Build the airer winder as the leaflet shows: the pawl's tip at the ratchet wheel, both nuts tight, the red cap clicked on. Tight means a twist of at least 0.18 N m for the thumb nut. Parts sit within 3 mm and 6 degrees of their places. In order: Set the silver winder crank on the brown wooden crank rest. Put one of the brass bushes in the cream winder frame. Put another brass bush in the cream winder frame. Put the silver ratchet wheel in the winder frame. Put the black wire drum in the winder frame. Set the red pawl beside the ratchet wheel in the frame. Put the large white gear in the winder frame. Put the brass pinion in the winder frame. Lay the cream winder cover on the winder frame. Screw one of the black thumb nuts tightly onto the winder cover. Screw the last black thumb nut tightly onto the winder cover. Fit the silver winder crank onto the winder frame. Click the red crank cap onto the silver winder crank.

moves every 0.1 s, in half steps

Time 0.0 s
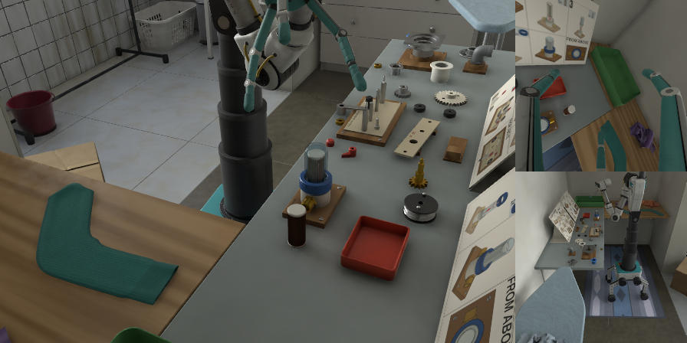C534 R509567405504557418405476479175t500404700i583548700m417548700e501602512

R498498504
R499496502
R498492499497498503500
R498486495494496508500
R498478490488492517500e474510475
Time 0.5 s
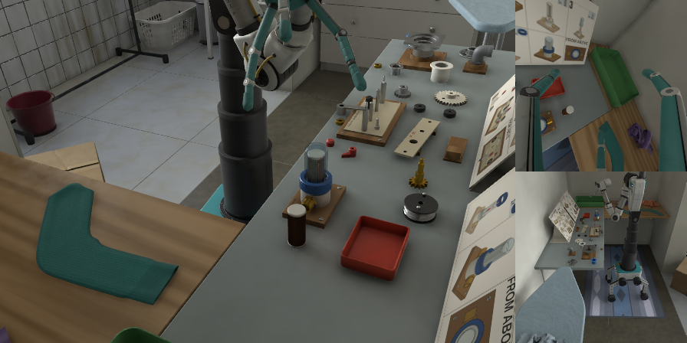C534 R509566405503555417406474479175t500404700i583548700m417548700e500602511

R500468485485486524500e462514462
R502460479479482532500e447516451
R506452476475478542500e436516442
R511446474470476548500e425516432
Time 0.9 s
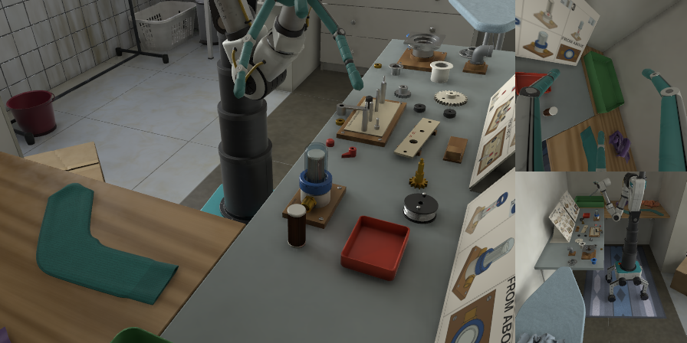C534 R509559401502546411415454474175t500404700i583548700m417548700e493605505

R517438475467472556500e413512423
R525436478464468563500e403508417
R533436484462466573500e393500410
R543440490459464580500e384492406
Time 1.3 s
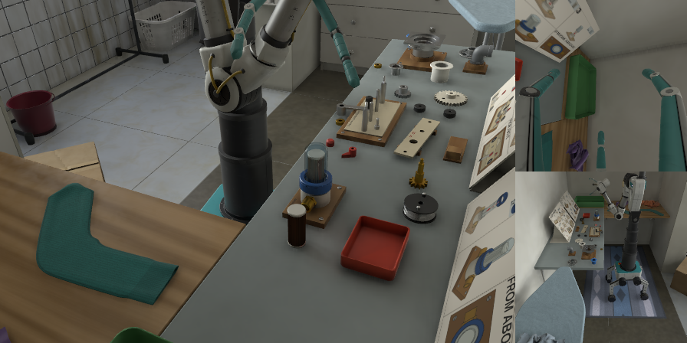C534 R514548396504529404443422474175t500404700i583548700m417548700e479606492

R554446497458462586500e377480401
R564456504457460590500e374468399
R571466513457460595500e373456397
R577482523455460598500e374444398
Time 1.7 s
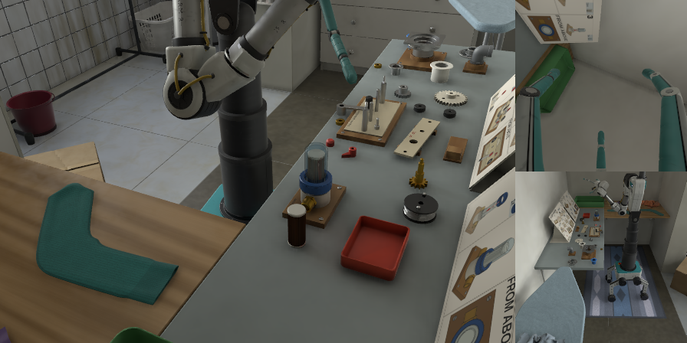C534 R524540396515511402494401488175t500404700i583548700m417548700e460602476

R580498532454460600500e379432397
R579516539454460602500e384420402
R575532543456462601500e392412403
R569548547456462601500e402402409
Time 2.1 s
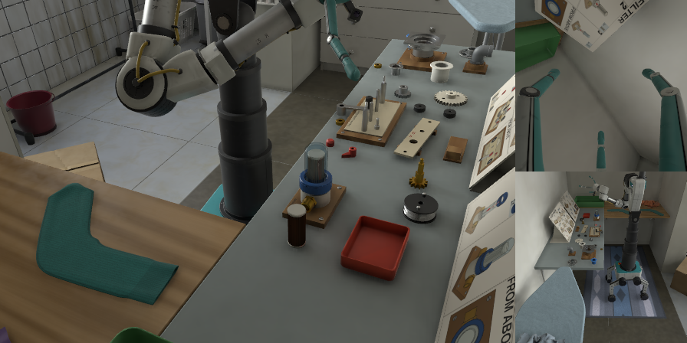C534 R538542402533500406549414517175t500404700i583548700m417548700e442591460

R560562548458464597500e413396414
R551572548459464594500e423394421
R540578548460466587500e436394426
R529580548462468582500e449396432
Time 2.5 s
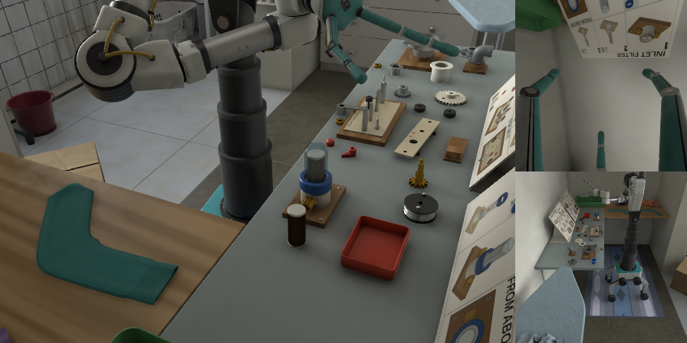C534 R548554409550501414578456545175t500404700i583548700m417548700e430575447

R518580543466470574500e459400439
R509576539471472568500e468406447
R504570532475476559500e476416455
R499560528479480550500e484426462
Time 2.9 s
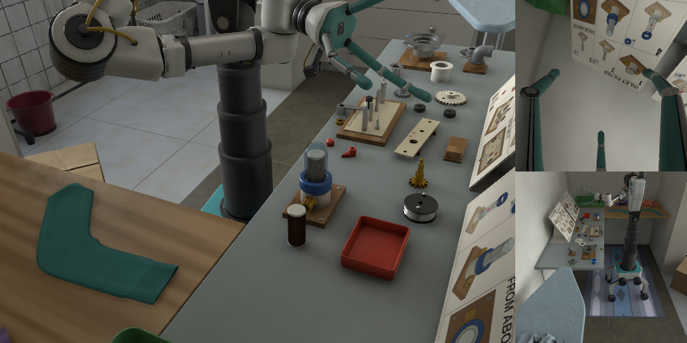C534 R550567415561508421579495561175t500404700i583548700m417548700e425561438

R497550523482484540500e489438469
R497538518487488529500
R496524514491492520500
hold
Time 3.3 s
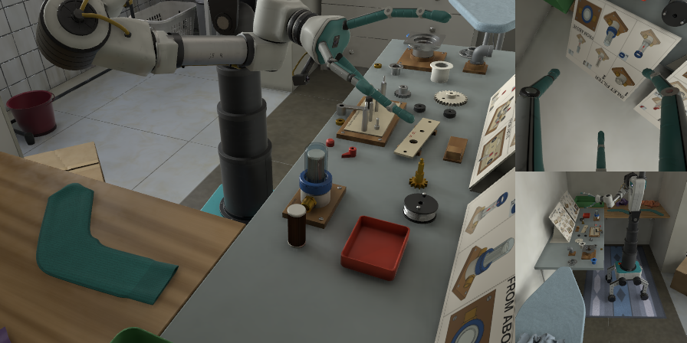C534 R550574418565513425574513566175t500404700i583548700m417548700e424554435

hold
R500498504499498502500
hold
hold
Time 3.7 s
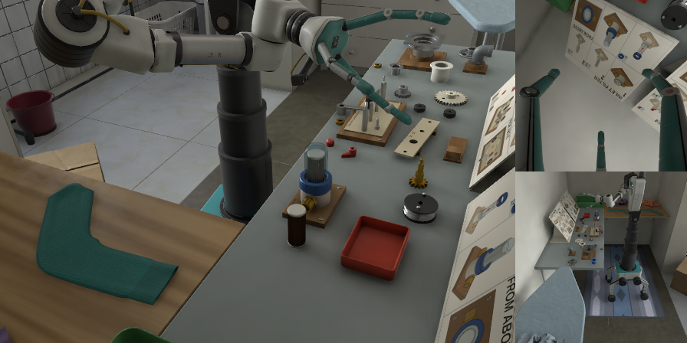C534 R550574418565514425573514567175t500404700i583548700m417548700e424553434

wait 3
R500496504
R499496506
hold
R500496504
hold
hold
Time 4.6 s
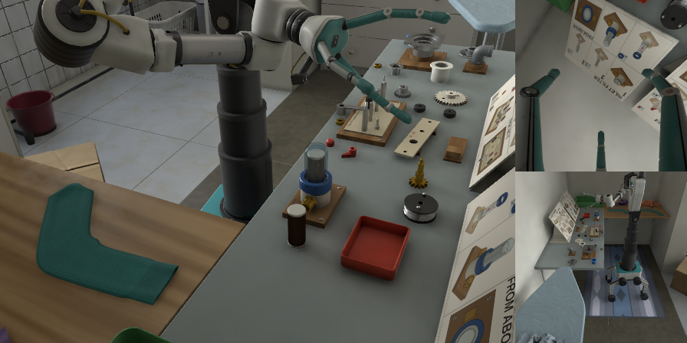C534 R550574419565514426573514567175t500404700i583548700m417548700e424553434

hold
R506496507497498501500
R514496513497494503500
R527494523492486508500
R542492534486478511500
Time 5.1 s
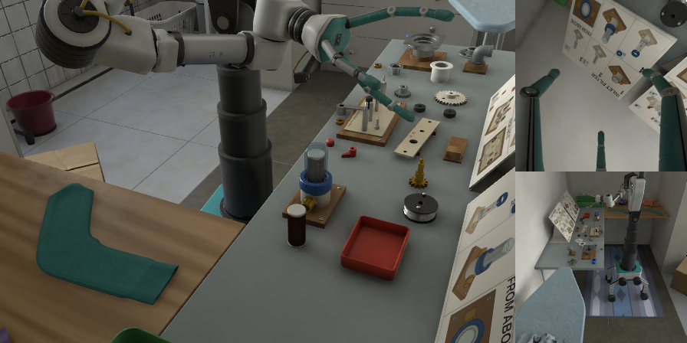C534 R553573421568513428570517569175t500404700i583548700m417548700e424553434

R556490546480470515500
R569486556476462520500
R576486570470454524500e529462469
R581484581463448525500e531452463
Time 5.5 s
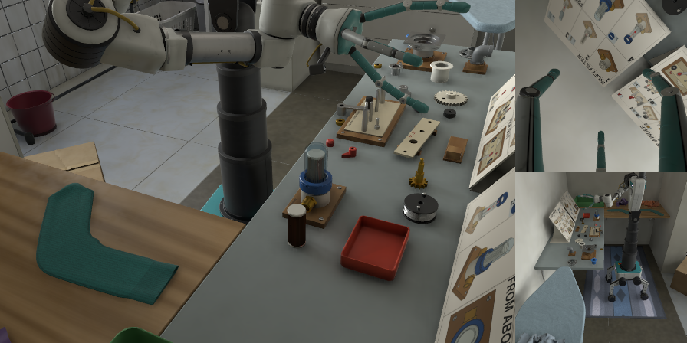C534 R565572430580513442551535578175t500404700i583548700m417548700e428552431

R580486591456442527500e534446462
R575488598449436528500e531440463
R568490604442432529500e530436465
R556494607434430530500e524430465
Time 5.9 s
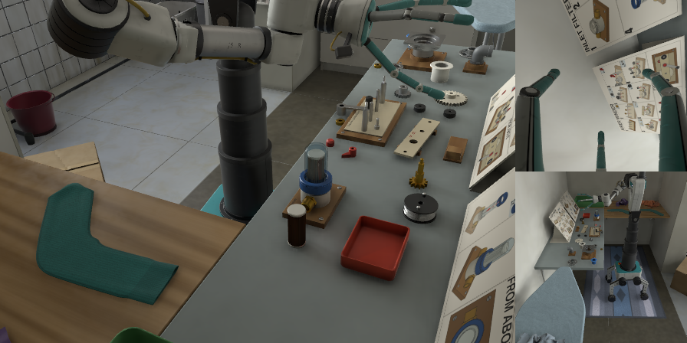C534 R578570447594514468516563576175t500404700i583548700m417548700e434546426

R545498607429428528500e525426467
R529506604425426526500e518418469
R512512597422426523500e514418473
R497518588421426520500e505418478
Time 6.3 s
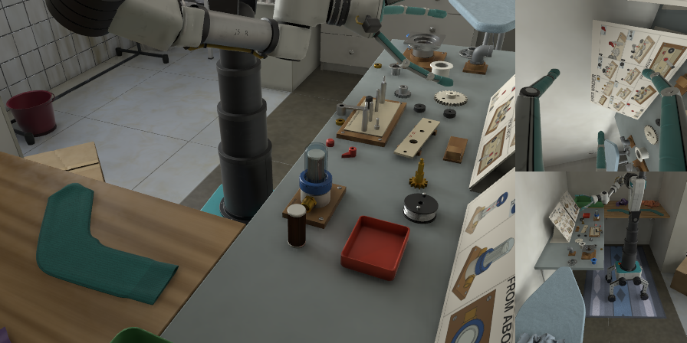C534 R584572465598522500480588543175t500404700i583548700m417548700e438536422

R482522577422426519500e498422484
R468524563423428517500e491424490
R456526551426428514500e485428494
R448526540432430510500
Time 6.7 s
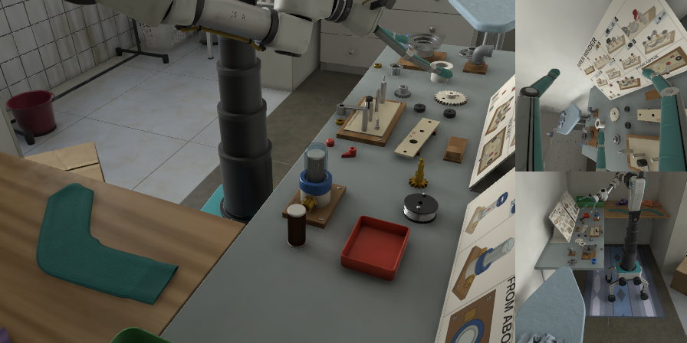C534 R578578477590536526465593491175t500404700i583548700m417548700e438525420

R441526531438434508500
R438524523445438507500
R436520516449442506500
R437516514456446505500
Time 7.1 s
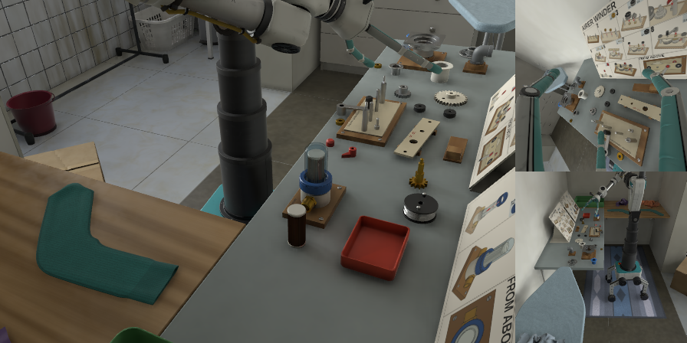C534 R566583480576550541471583452175t500404700i583548700m417548700e434516420

R441512511464450502500
R444510508469456502500
R450506505476462500500e473486508
R455504502480468500500e474498510
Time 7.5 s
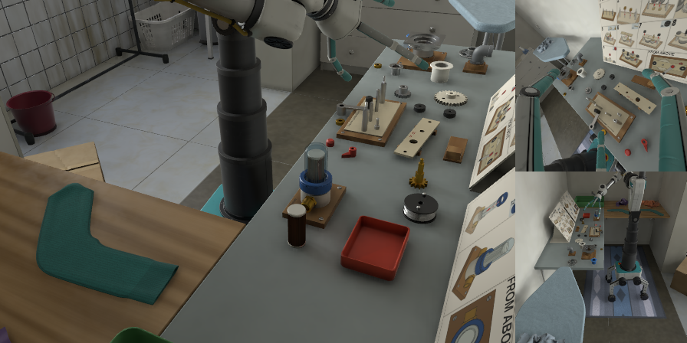C534 R556586481565558548485573433175t500404700i583548700m417548700e430510421

R464502502485474500500e474504509
R472500503489480500500
R483500504
hold
